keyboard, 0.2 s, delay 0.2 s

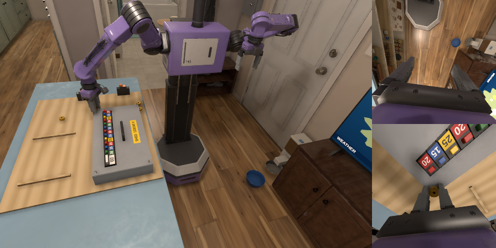R -405 652 820, 1 100 0, -20 0 -98, 26. L 351 428 966, 0 100 0, 95 0 31, 94. Base. Camera 1562, 6 66 75, 100 -9 0

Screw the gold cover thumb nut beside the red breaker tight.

R> s1 e26 x26
